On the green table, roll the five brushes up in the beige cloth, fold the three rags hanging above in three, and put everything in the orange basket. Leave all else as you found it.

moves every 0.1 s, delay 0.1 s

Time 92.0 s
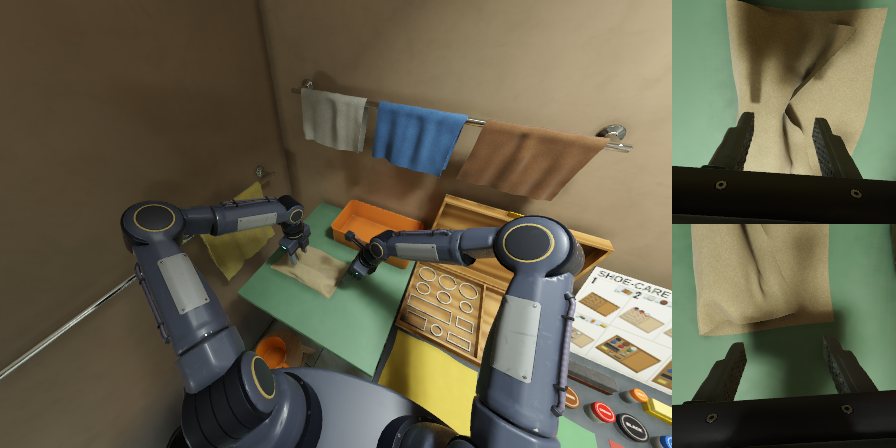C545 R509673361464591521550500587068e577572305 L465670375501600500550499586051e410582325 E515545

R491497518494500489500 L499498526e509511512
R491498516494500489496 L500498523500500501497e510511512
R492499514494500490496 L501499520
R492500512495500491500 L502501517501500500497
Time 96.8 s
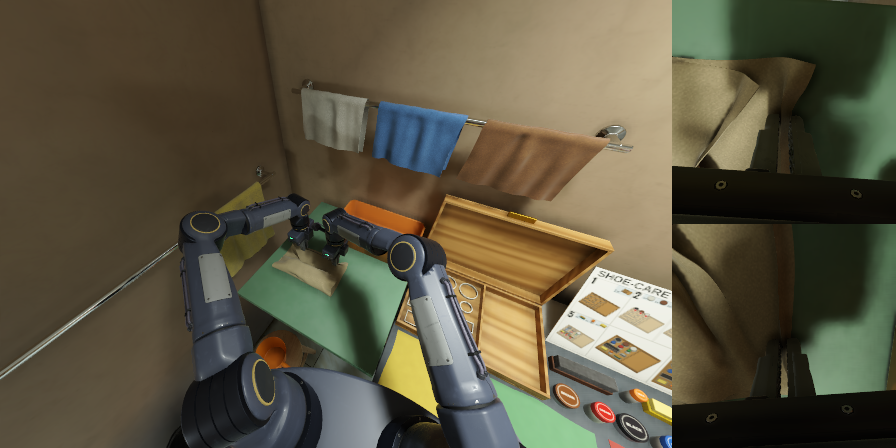C545 R498686379499600500550500587005e540597319 L466686397501600501550499587008e420601338 E515545

hold
L500501499500500500497
hold
hold
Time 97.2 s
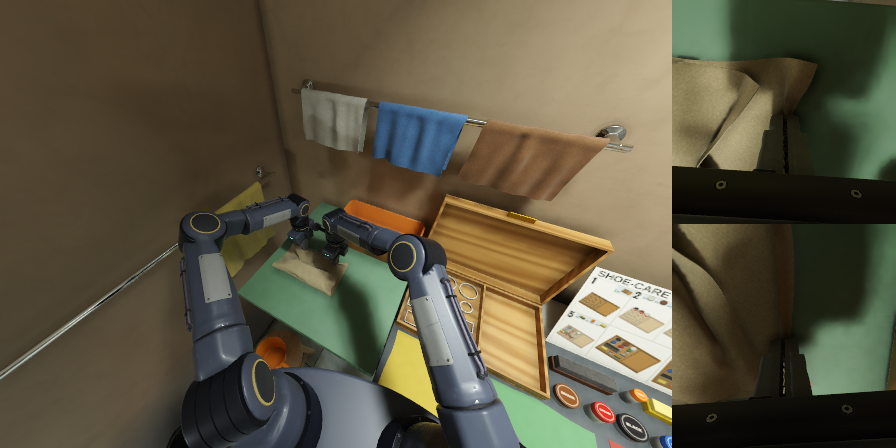C545 R498686379499600501550500587002e540597319 L466686397501600501550499586001e420601338 E515545

R501502498500500500505 L500501499500500500505
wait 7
R501501498 L500500499
R501497498 L500496498
R500492497 L500491498
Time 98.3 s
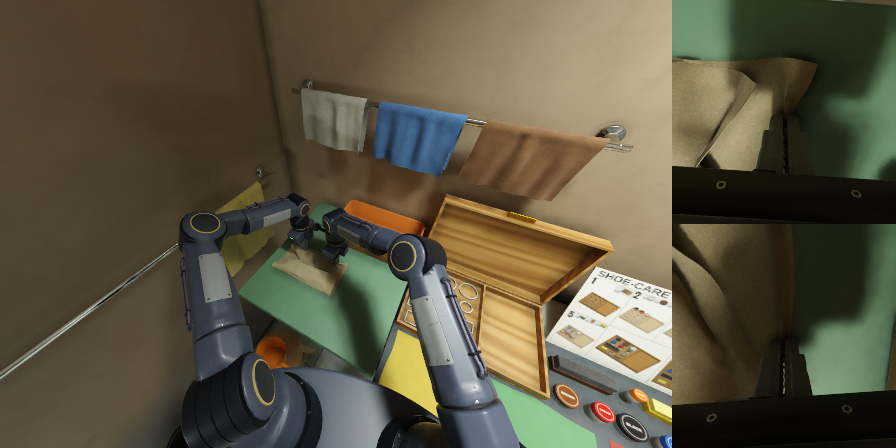C545 R498686379499600501550500587002e540597319 L466686397501600500550499586001e420601338 E515545

R500487497 L500487497
R499485496 L499485496
R499484495 L498484495
R498483493e504492498 L497483494
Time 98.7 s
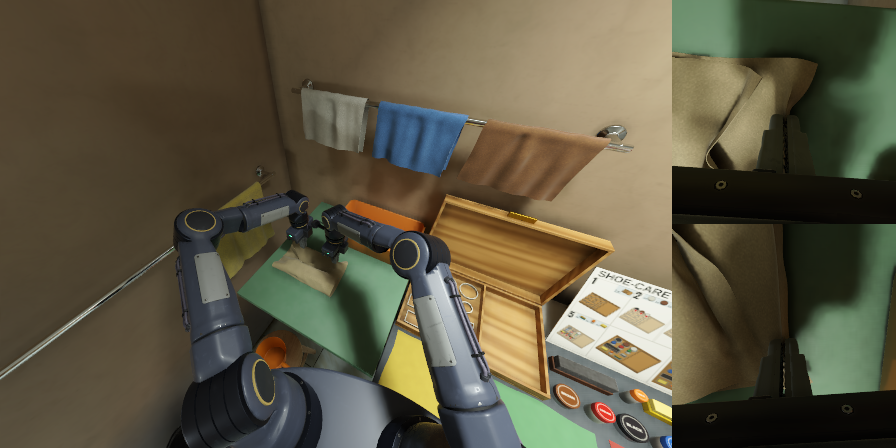C545 R498681378499600501550500587002e541594318 L465681396501600501550499586001e419598337 E515545

R497482492 L497483492
R497484491 L496483491
R496486490 L496486491
R496488490 L496488491e494494494
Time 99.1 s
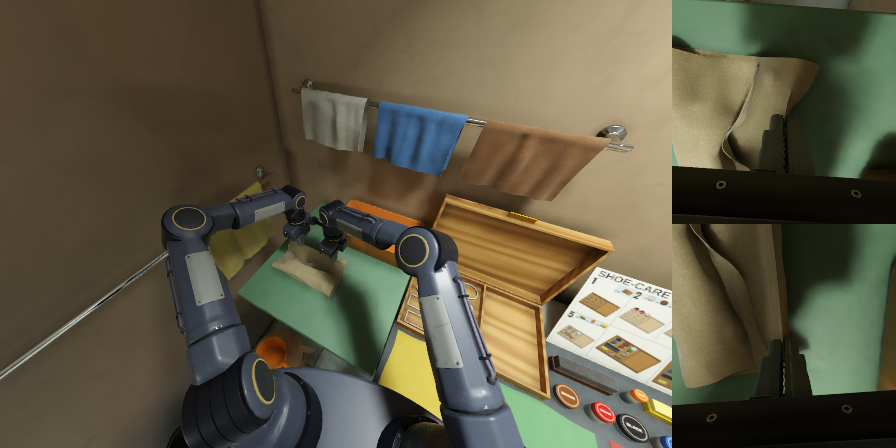C545 R496675375499600501550500586002e542589316 L464674393501600501550499586001e417593334 E515545

R496489491 L496489491e493495494
R496490491 L496490491e494495494
R497491492 L496491492
R498492493 L497491493
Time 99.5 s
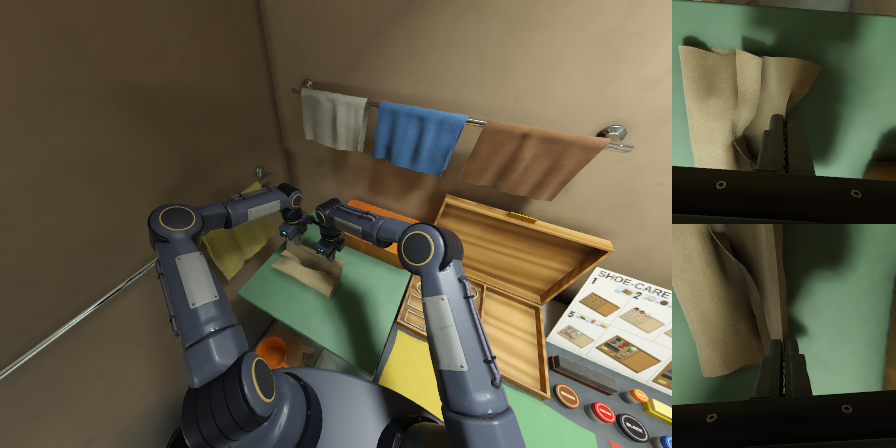C545 R494670371499600501550500587002e542585315 L462670390501600501550499586001e414589331 E515545

R498492493 L498492493
R498491494 L498492494
R498492494 L498492495
R498493494 L498492495
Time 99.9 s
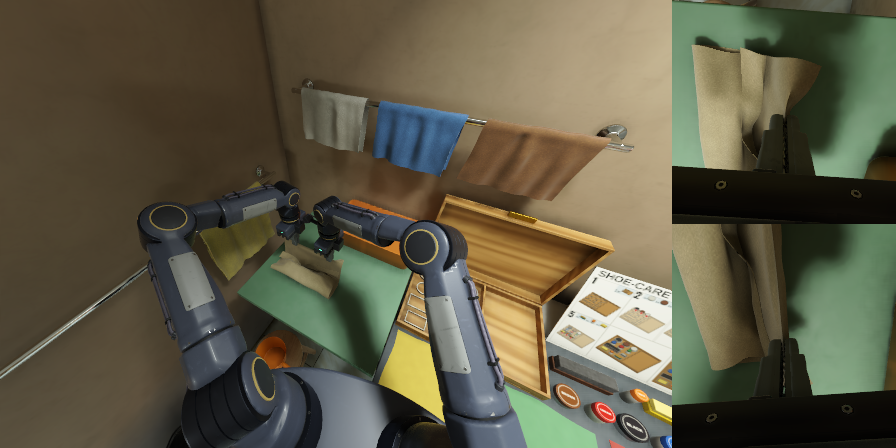C545 R493667369499600501550500586002e542582313 L460667388501600501550499587001e413586329 E515545

R498493495 L498493495
R499492496 L498493495
R500493496 L499493496
R500494496 L499494496
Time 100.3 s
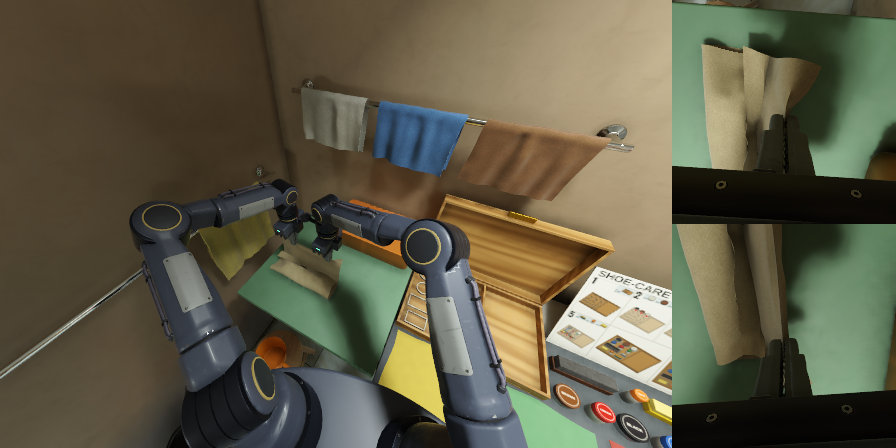C545 R492664368499600501550500587002e542580312 L459664386501600501550499586001e412584327 E515545

L500496497
hold
hold
hold
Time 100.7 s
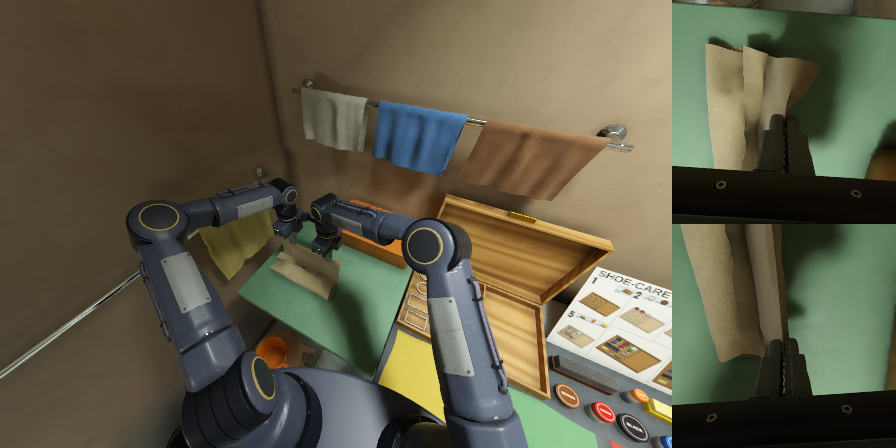C545 R492663367499600501550500587002e542579312 L459663386501600500550499587001e412583326 E515545

hold
hold
hold
R500499498 L500498498
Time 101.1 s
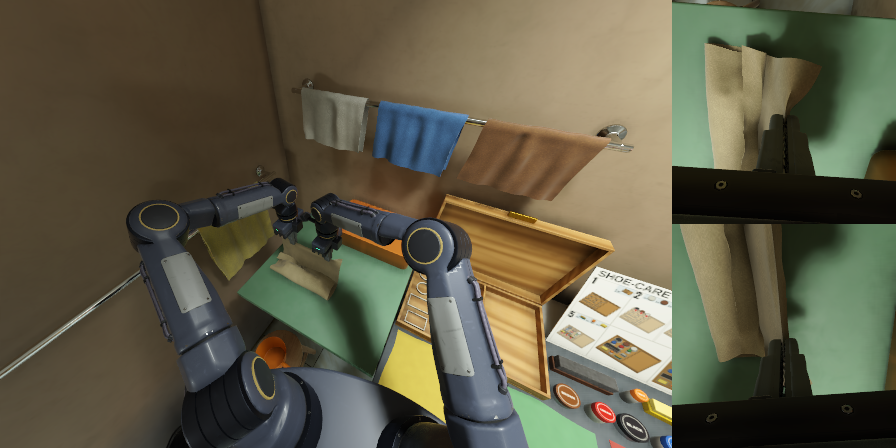C545 R492663367499600501550500587002e542579312 L459663386501600500550499587001e412583326 E515545

R498498494501500499500 L497497495502500500500
R495496489503500498500 L495497490504500499500
R494496486504500497500 L494497486505500498500
R493498486505500497500 L493498486504500497500
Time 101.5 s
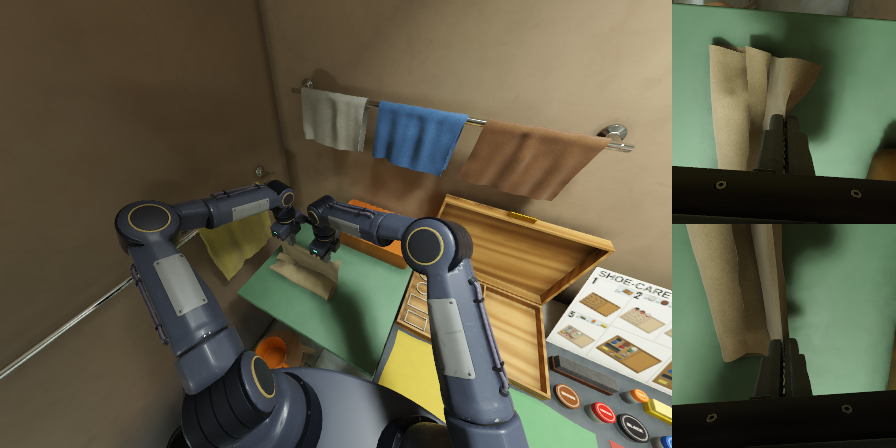C545 R490662364501600503550497586002e541577310 L458662383502600504550496586001e410581323 E515545

R493501485506500497500 L492500485505500496500e483495482
R492502484507500496500 L491502484507500496500
R492503483508500496500 L491504483509500496500
R492504483508500495500 L492505484509500495500
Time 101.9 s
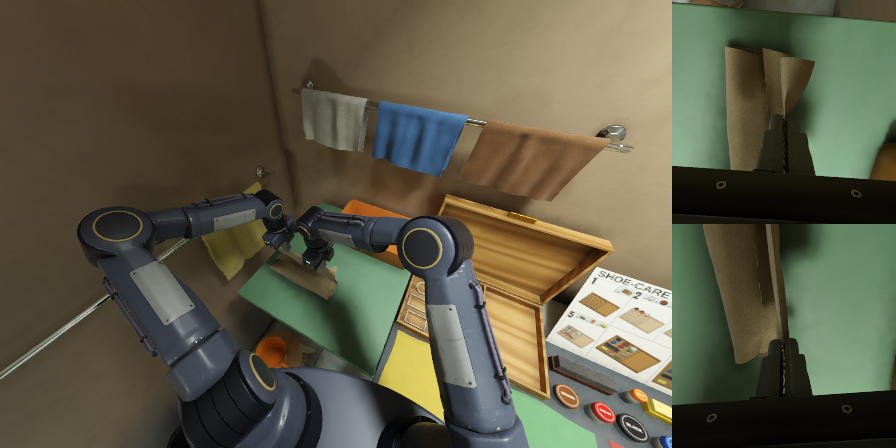C545 R487664359507599512550486586002e538572306 L454663377507599513550485586001e403578315 E515545

R494505486508500495500 L494505486507500495500
R494507488507500496500 L494506488507500496500
R495507489507500496500 L495507489507500496500
R496507489507500496500 L495507490507500496500
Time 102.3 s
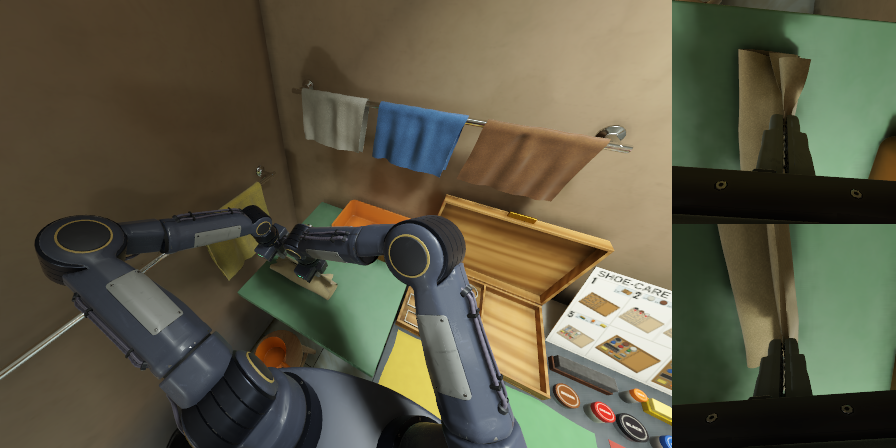C545 R484666353513596523548474583002e531568302 L451666372514596524548472583001e398574306 E515545

R495507490507500496500 L495507491507500496500
R496508492507500496500 L496508492507500497500
R497509492506500496500 L497508493506500497500
R498508493506500497500 L497508493506500497500
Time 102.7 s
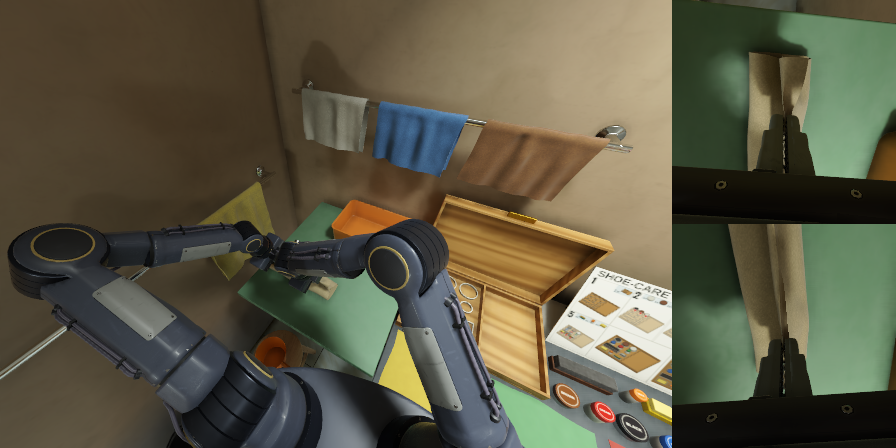C545 R482670350519593533546462580002e523567298 L449670369519592533546462580001e395573300 E515545

R498508494506500497500 L497509493506500497500e493504493
R498508494506500497500 L498508494505500497500
R498509494505500497500 L498508495505500497500
R499508495505500497500 L499508496506500497500
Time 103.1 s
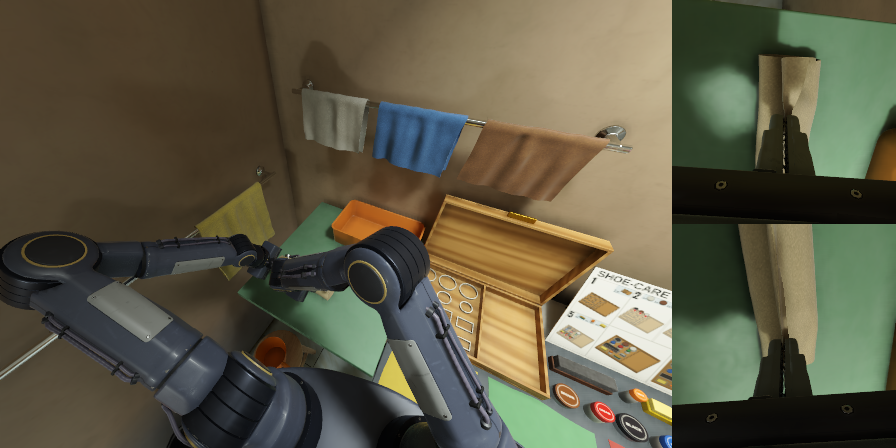C545 R481674348523589540544454577002e516567294 L448674367523588540545453576001e393574297 E515545

R499508496505500497500 L499508496505500497500
R499508496504500498500 L499508496504500497500
R499507496504500498500 L499507496503500498500
R500507497503500498500 L500507497503500498500
